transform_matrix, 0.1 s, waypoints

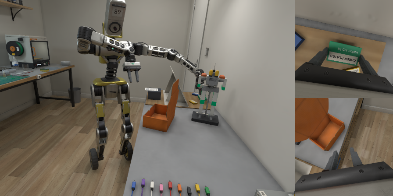R 435 35 233, 53 0 -85, 0 -100 0, 37. L 423 678 56, 14 22 -97, 85 -53 0, 93. Base. Camera 1433 -382 488, -84 44 -33, 44 89 6
right matrix: 0.847 0.004 0.531 0.435 0.004 -1.000 0.001 0.035 0.531 0.001 -0.847 0.233; gripper: 0.037
left matrix: 0.512 0.847 0.142 0.423 0.818 -0.532 0.219 0.678 0.261 0.004 -0.965 0.056; gripper: 0.093
base: 0.000 0.000 0.000

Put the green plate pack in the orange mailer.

right matrix: 0.847 -0.005 0.532 0.434 -0.003 -1.000 -0.004 0.035 0.532 0.002 -0.847 0.233
left matrix: 0.512 0.848 0.139 0.425 0.819 -0.530 0.218 0.668 0.259 0.002 -0.966 0.085; gripper: 0.085
